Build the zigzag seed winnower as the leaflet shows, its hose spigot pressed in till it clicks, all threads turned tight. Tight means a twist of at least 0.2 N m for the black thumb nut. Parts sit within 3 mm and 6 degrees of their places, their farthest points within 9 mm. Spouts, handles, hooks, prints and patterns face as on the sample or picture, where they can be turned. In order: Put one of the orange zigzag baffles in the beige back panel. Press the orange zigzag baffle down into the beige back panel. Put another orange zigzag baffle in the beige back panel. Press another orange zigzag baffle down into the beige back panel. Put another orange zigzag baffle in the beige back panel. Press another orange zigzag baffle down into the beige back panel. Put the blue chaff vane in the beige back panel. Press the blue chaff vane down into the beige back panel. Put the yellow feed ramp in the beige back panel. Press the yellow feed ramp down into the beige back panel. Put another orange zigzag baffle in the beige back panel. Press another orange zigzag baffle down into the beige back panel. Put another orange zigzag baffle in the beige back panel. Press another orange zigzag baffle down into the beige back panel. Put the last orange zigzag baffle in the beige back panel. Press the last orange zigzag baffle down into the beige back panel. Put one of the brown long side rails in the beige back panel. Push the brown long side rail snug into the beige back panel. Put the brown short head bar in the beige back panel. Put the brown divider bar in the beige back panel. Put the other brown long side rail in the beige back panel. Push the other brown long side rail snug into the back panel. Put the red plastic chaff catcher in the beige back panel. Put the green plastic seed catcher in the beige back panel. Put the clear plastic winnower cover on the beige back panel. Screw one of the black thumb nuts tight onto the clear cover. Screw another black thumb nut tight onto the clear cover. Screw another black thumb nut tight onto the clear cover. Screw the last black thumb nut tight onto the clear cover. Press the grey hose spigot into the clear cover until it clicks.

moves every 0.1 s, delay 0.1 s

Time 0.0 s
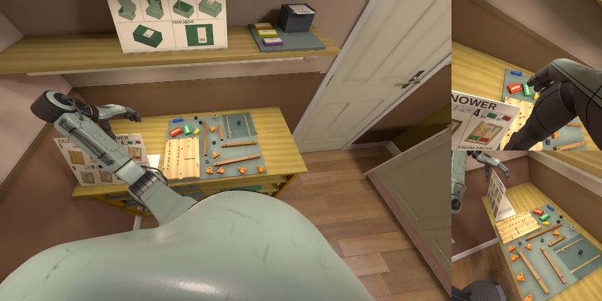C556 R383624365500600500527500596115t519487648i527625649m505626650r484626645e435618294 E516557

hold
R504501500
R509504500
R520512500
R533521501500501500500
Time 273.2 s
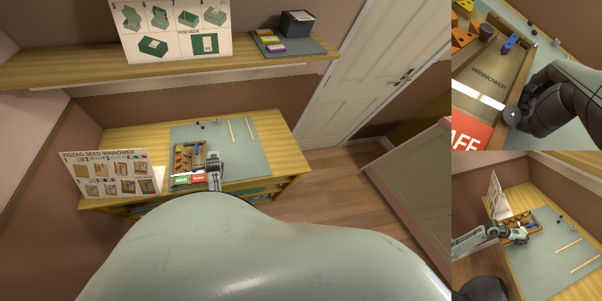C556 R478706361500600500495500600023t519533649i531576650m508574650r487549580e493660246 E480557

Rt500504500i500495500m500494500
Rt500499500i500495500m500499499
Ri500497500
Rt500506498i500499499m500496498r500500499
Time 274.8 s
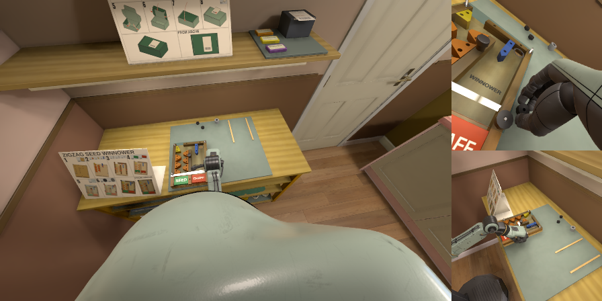C556 R477696361500600501495499600016t520536649i531572650m508570650r487550569e493660248 E480557

R478466493500496500500t500511497i499496498m500494497
R464476489499494500500t500512497i499495498m500493497r500502499
R453487486499492500500
R447495485499491501500
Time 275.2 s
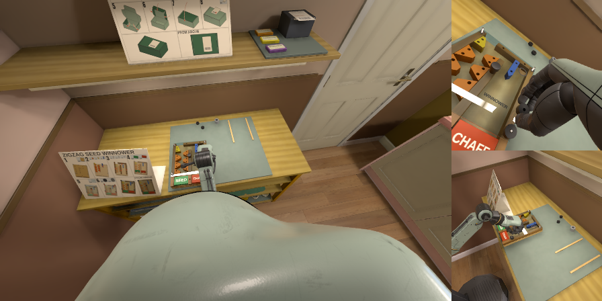C556 R462685356501600500486500599016t520536649i531571649m508570650r487552567e492660250 E480557

R445499484500490501500
R444500483500490501500
R445500483499491501500
R447501484499491501500
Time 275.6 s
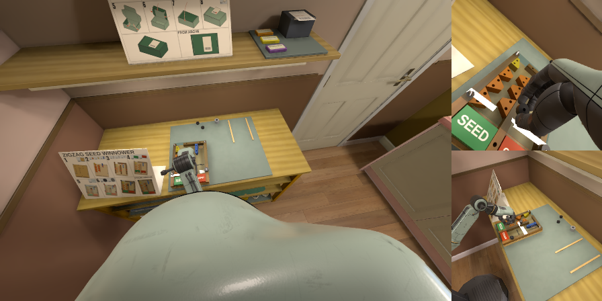C556 R438685349500600500472500596016t520536649i531571649m508570650r487552568e490660252 E480557

R451501486500491500500
R461502489500493501500
R473505492499495501500
R487508496
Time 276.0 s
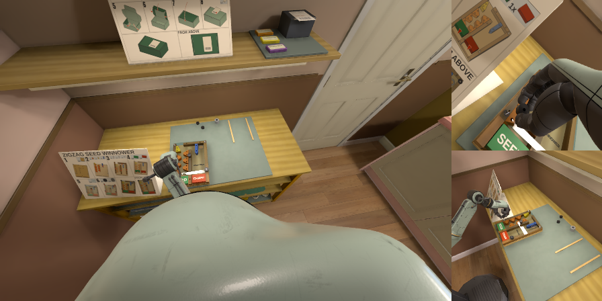C556 R421686344501600500462500593016t520536649i531571649m508570650r487552568e486659255 E480557

R497511498t499510497i499497499
R500507500t499509498m500494498
hold
R500500500
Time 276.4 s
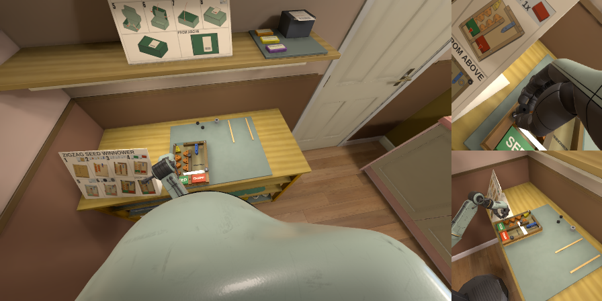C556 R420689344500600500462500592016t519535649i531571649m508570650r487552568e486659254 E480557

Ri499498499
R500500500501499500500
R500501500502497499500
R500502499502495498500
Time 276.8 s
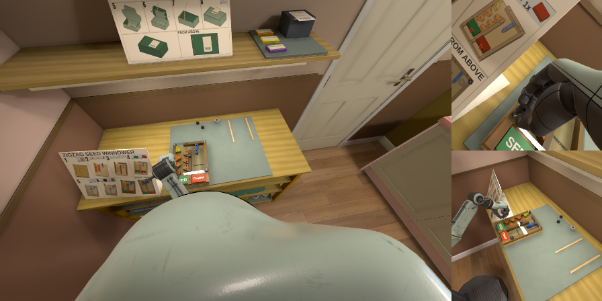C556 R420689344501600501460499592016t519535649i530572649m508570650r487552568e486659254 E480557

R499502499503494497500
R499502499503494497500
R499503499
R500505500
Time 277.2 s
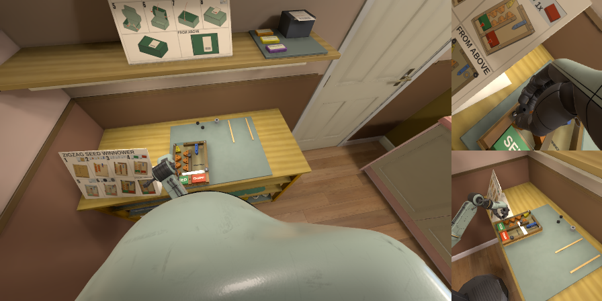C556 R420690344504600505453498588016t519535649i530572649m508570650r487552568e487659253 E480557

R500506500
R500506500t500510497i500497499m499493496
R500506500
R500506500
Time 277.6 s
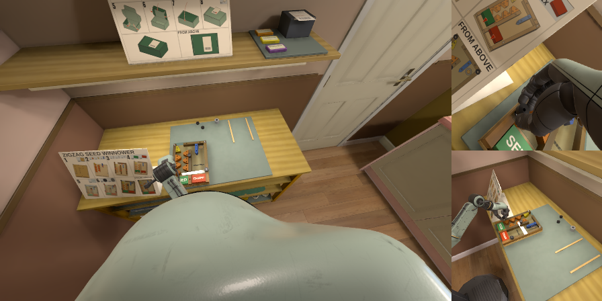C556 R420693344504600505453498588016t520536648i531572649m508570650r487552568e487659252 E480557

R500505500t500511498m500493497
R500503500500502500500
R500501500500513500500
R500501501500525500500t500512497i499496500m500492497
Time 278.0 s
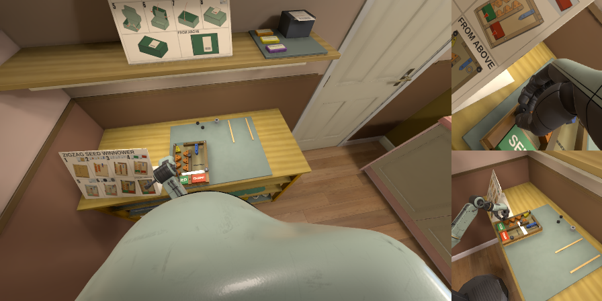C556 R420694344504600504461498592016t519536649i531572649m508570650r487552568e487659252 E480557

R500501501500531499500i499496499
R500501501500533499500
R500501501500534500500m499492496
R500501501500533500500
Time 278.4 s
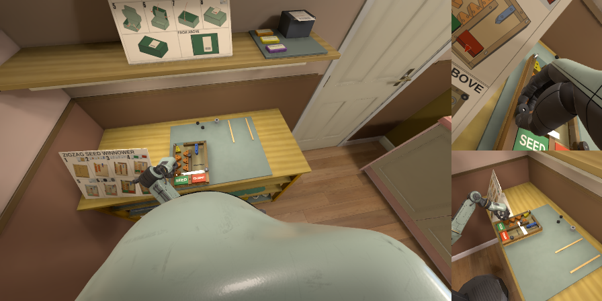C556 R420694344506600502509498600016t519536649i531571649m509570650r487552568e480658257 E480557

R500501500500523499500
R500501500500509499500
hold
hold
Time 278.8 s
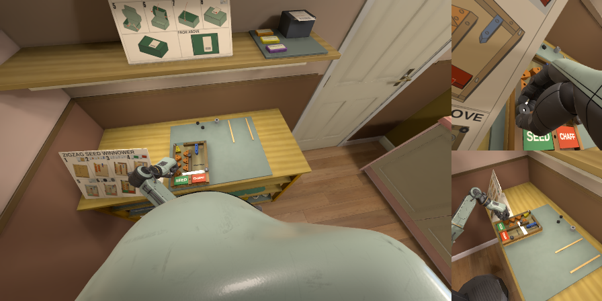C556 R420694344506600501529498596016t519536649i531571649m508570649r487552568e476657260 E480557

R501500499500500503500t500507498i500498500m500495498
R501499498500499506500t500501500i500499500m500499500
R501499499499492505500t500499500i500500499m500500499
R502500498499485502500i500500499m500500499
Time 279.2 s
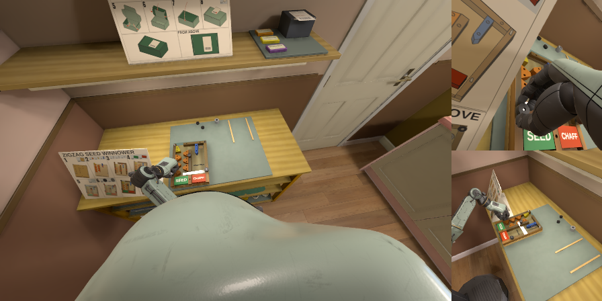C556 R420694343501600500524500597018t519535649i531573650m508571650r487552568e479658257 E480557

R512500493500487501500t499499500i499501500
R521499490501493500500t500498500i499500500m500501500
R518500501500496500500t500495500i499500499m500504500
R503501514500497500500i499500499m500509501r500498505
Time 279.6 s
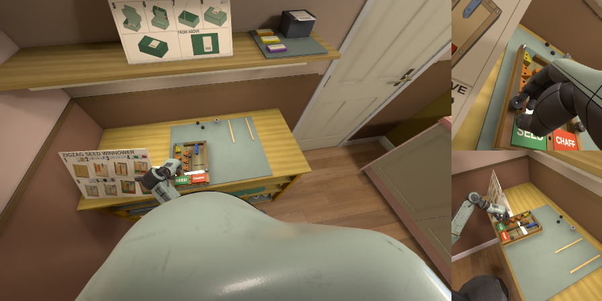C556 R426694342500600500511500599023t519533649i531577650m508572649r487552568e486659253 E480557

R477500516500497500500t500498500i500503500r500499506
R459500507500497500500i500503500r500499506
R467500493500497500500t501502500i500502500m500502500r500499506
R486499483500497500500t504505499r500498505
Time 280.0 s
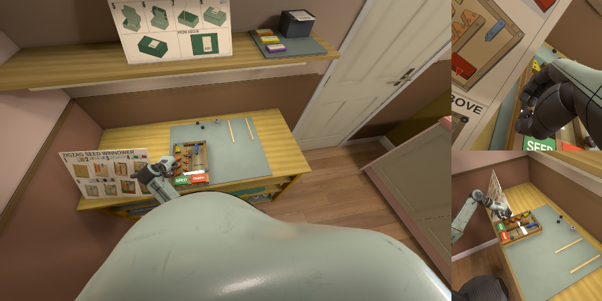C556 R414694344500600500506500600031t518530649i531580650m508580650r487550575e479658258 E480557

R510499484500497500500t501502500r500498505
R526499493500497500500
R533501499500497500500
R531501501500497500500m499494498
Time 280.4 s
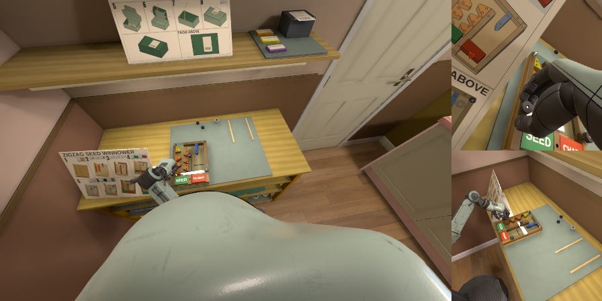C556 R421694341500600500501500600032t519532649i532584650m508582650r487548580e485659253 E480557

R518501509500497500500m500498499
R500500517500497500500i499496500
R476500514500497500500i500499500
R459501503500497500500
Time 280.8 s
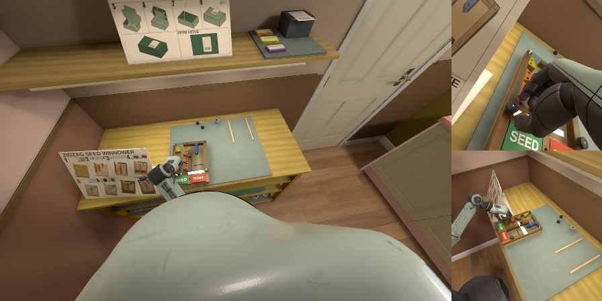C556 R422694346500600500496500600031t517530649i531580650m508580649r487548580e484659255 E480557

R468500489500497500500
R488499481500497500500t505505499
R511500486500497500500t501502499
R526500496500497500500
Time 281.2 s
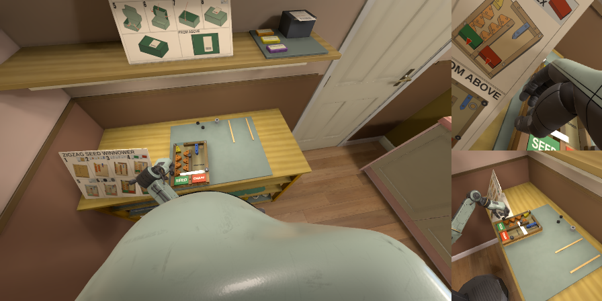C556 R416694341500600500491500600030t520532648i531580650m509583650r487548580e484659254 E480557

R533500502500497500500m499498500
R531501504500497500500t500499500m499495499
R517501512500497500500
R498500517500497500500
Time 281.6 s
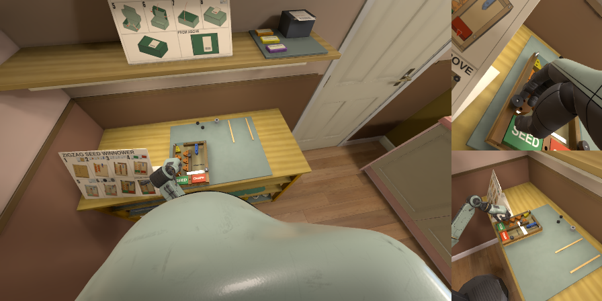C556 R426694343500600500486500599030t520532648i531581650m508580650r487548580e488660251 E480557

R475500510500497500500
R460501498500497500500
R470500485500497500500
R490499480500497500500t503505500
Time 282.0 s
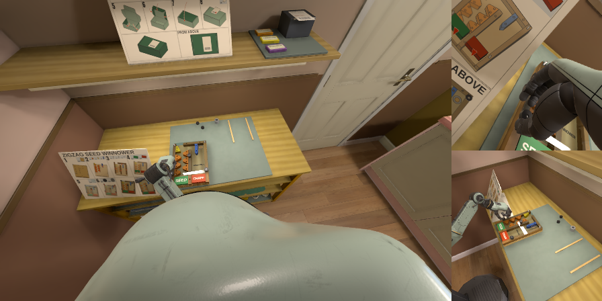C556 R414694343500600500482500598031t519530648i531580650m508580650r487548580e483659255 E480557

R513500487500497500500
R527500500500497500500t500501500
R533501506500497500500m500498499
R530501508500497500500
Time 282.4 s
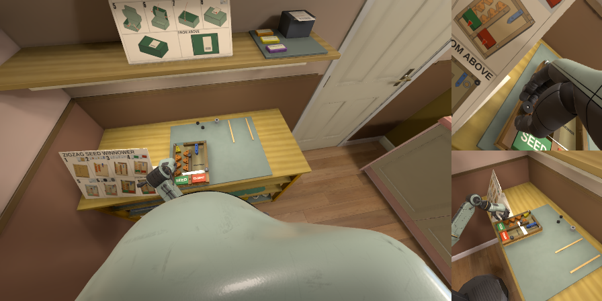C556 R422694341500600501476499597032t520532648i532584651m508582650r487548580e488660250 E480557

R515501514500498500500
R496500517500498500500
R474500507500497500500
R460500493500497499500
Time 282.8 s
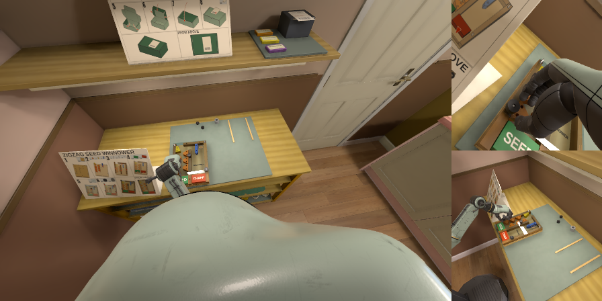C556 R421694346500600500472500596031t517531648i531580650m508581649r487548580e486659254 E480557

R472500481500497500500
R493499479500497500500t504505500
R514500489500497500500t501501500
R526500503500497501500
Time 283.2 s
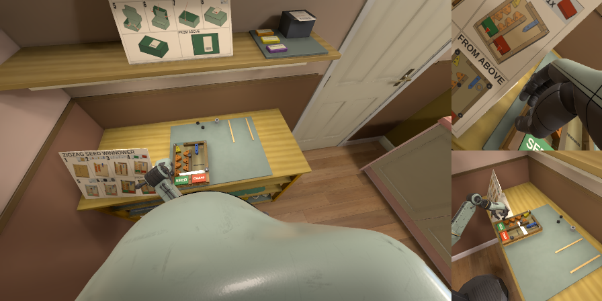C556 R416694340500600500468500595031t520532649i531580650m509583650r487548580e487659252 E480557

R531501510500497501500m499498500
R529501512500497500500m499495499
R514501515500497499500
R494500516500497499500i499496499
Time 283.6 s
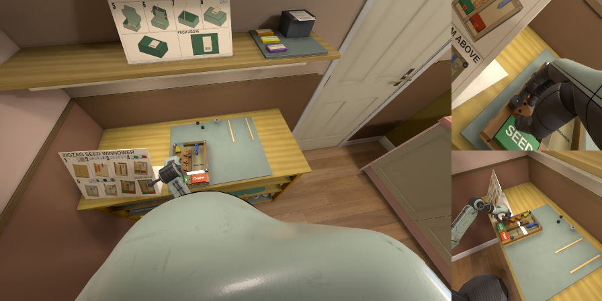C556 R426694345499600500463499593030t520532649i531581650m508581650r487548580e489660251 E480557

R472500504500497500500
R462500488500497500500
R475500478500497500500i500501500
R495499478500497500500t504505500
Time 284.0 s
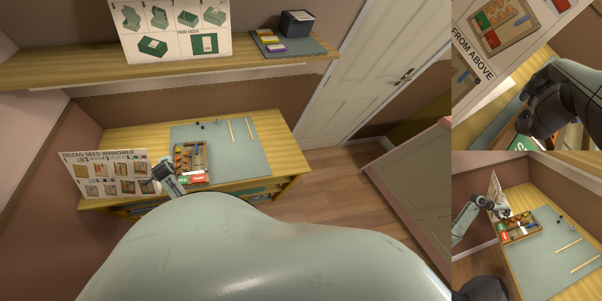C556 R414694342500600500459500591031t519530649i531580650m508580650r487548580e486659254 E480557

R515500490500497501500
R525500506500497501500t500501500
R530501514500497500500
R527501515499497500500t499499500
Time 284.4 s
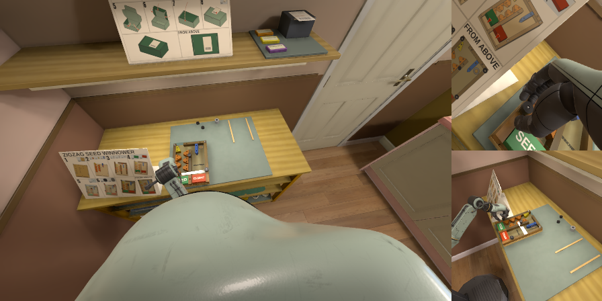C556 R422694342499600501454499589031t520532649i531584650m508582650r487548580e490660250 E480557

R512501517500497499500t500499500i499497500
R493500515500497499500i499495500
R473500500500497500500i500499500
R463500483500497500500
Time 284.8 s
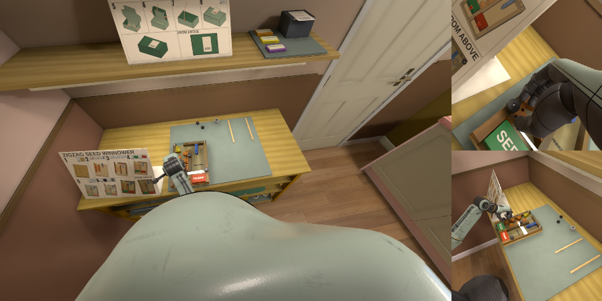C556 R420694346500600500450500586031t518530649i531580650m508580650r487548580e487659254 E480557

R477500476500497500500
R498499479500497500500t503505500
R514500497500497500500t501502500
R518500515500497501500
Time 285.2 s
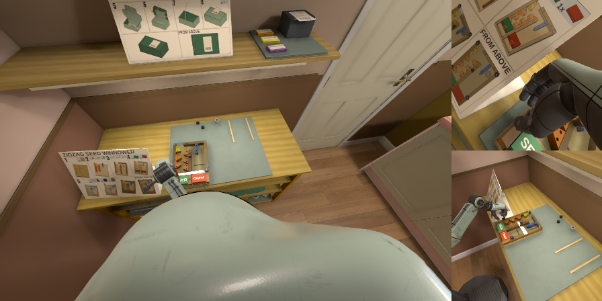C556 R417694340500600500446500584030t520532649i531581650m508581650r487548580e489660252 E480557

R513501516
Rt500499500m500499500
hold
hold
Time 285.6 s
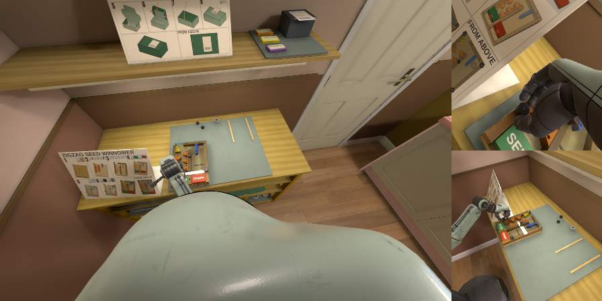C556 R420694343499600500444500583030t520532649i531581650m508581650r487548580e488659252 E480557

R500499500
hold
hold
R500500501
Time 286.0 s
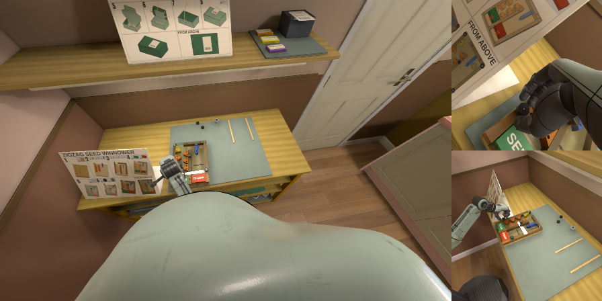C556 R420694343499600500444500583030t520531649i531581650m508581650r487548580e488659252 E480557

hold
hold
hold
R513499502500503500500
